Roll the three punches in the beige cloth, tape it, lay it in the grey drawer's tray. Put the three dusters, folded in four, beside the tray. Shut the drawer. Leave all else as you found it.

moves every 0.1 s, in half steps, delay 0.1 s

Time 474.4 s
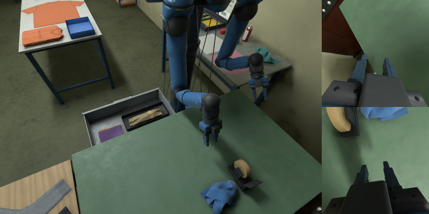C551 R565685345516593466409500458039e532678425 L650680411527577442417549526041e617683507

R500500500 L500500500
hold
hold
R493502489502500501500
R487504475504500501500
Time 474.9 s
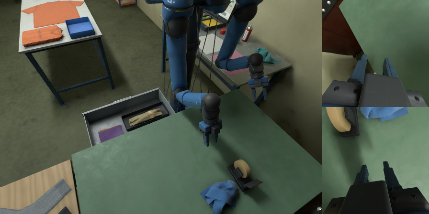C551 R564685345516593466409500458039e533679424 L650680411527577442417549526041e617684507

R480506460508500502500
R474508450509500505500
R472510444509500505500
R470510444509500505500
R471508446509500505500
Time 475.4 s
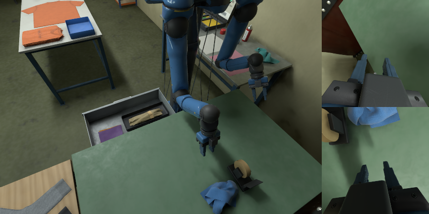C551 R558688332512596473409500458039e533675414 L650681411527577442417549526041e617684507

R473508447509500505500
R476510446509500505500
R482514446509500505500
R492520447509502505500
R505526447509500505500
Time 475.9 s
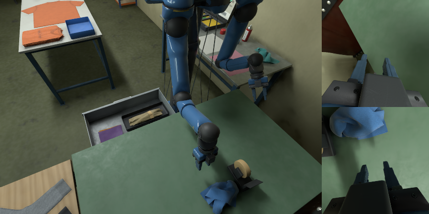C551 R552691317508598483409500458039e532667400 L650681411527577442417549526041e617684507

R509530448508500502500
R511530449508500502500
R511532449507500504500
R511530449507500504500
R507524458505500504500
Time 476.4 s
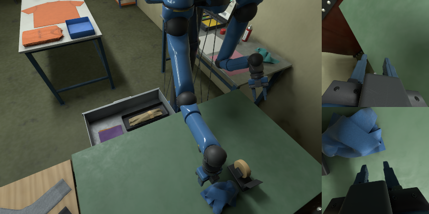C551 R554700303504600491409500458039e535654387 L650681411527577442417549526041e617684507

R506516470504500501500
R504508487502500501500
R501500496
hold
hold
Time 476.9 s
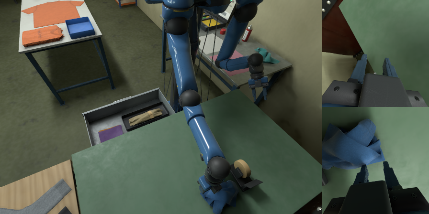C551 R555703297503600494409500458039e537644379 L650681411527577442417549526041e617684507

hold
hold
hold
R498500499
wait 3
R502506501500496500500
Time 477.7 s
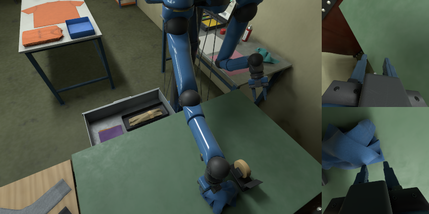C551 R554703297503600494409500458039e537644379 L650681411527577442417549526041e617684507

R503514499500492500500
R505522497499490502500
R505524497499488502500
R505522497499488502500
R503516497500490500500
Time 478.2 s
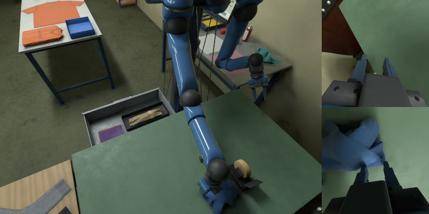C551 R555707297502600494413499451039e537643378 L650681411527577442417549526041e617684507

hold
R500502500
hold
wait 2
R500502500
R500504500
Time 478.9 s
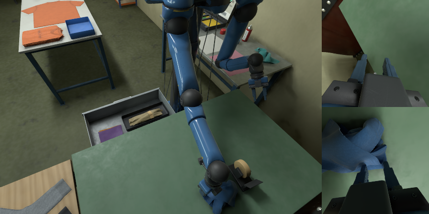C551 R556710296503600494415499448039e538641377 L650681411527577442417549526041e617684507

hold
R500504500
hold
R500504500499500502495
hold
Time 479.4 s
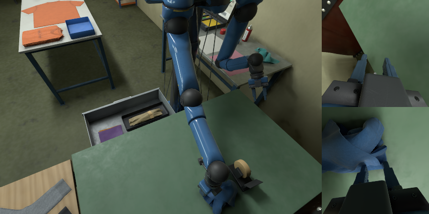C551 R556710296503600494415500448039e538641377 L650680412527577442417549526041e617684507

R500506500
hold
R498508499
hold
R498508499500500500496
